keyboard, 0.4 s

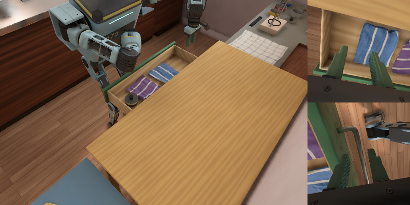R -133 903 1085, 0 100 0, -74 -1 67, 32. L 237 753 1091, 0 100 2, -68 2 -74, 38. Base. Camera 1745, 1 78 63, 100 -1 0

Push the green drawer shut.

R> d1 f53
